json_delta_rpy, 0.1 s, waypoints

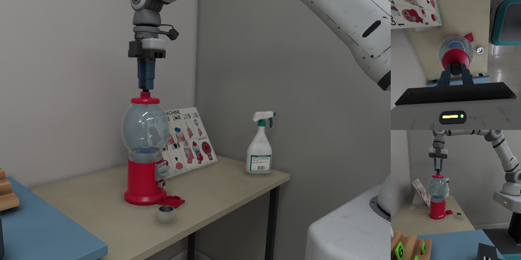R 702 119 330, 0 1 -100, -100 -5 0, 24. Camera -30 579 372, 73 -65 -19, -66 -75 3

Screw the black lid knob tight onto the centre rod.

{"arm": {"position": {"x": 0.2, "y": 0.0, "z": -3.3}, "rotation": {"roll": 0.1, "pitch": 0.5, "yaw": -0.9}, "grip": 0.12}}
